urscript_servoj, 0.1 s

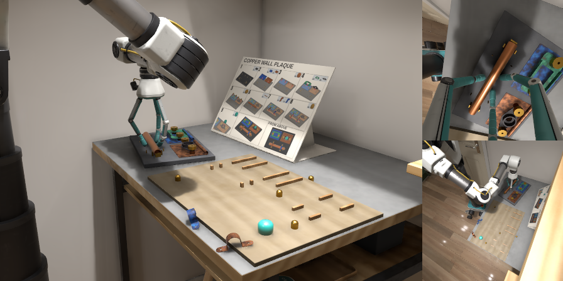R joints 48 17 -78 99 50 -94 105, 481 36 30, 0 0 -100, 88 -48 0, 38, tips 0 -26 199, 21 13 199, -21 13 199. Torso joints 478. Base. Camera -274 -927 406, 69 66 -29, 69 -73 -1
servoj([0.8401, 0.3007, -1.3631, 1.7320, 0.8713, -1.6349, 1.8322])
rq_move(200)
set_thumb([0.000, -0.026, 0.199])
set_index([0.021, 0.013, 0.199])
set_middle([-0.021, 0.013, 0.199])
set_torso([0.478])
set_base([0.000, 0.000, 0.0000])

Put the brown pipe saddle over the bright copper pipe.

servoj([0.8488, 0.3356, -1.3422, 1.8061, 0.8885, -1.6692, 1.8472])
rq_move(198)
set_thumb([0.000, -0.027, 0.199])
set_index([0.023, 0.013, 0.200])
set_middle([-0.022, 0.013, 0.199])
set_base([0.000, 0.000, -0.0001])
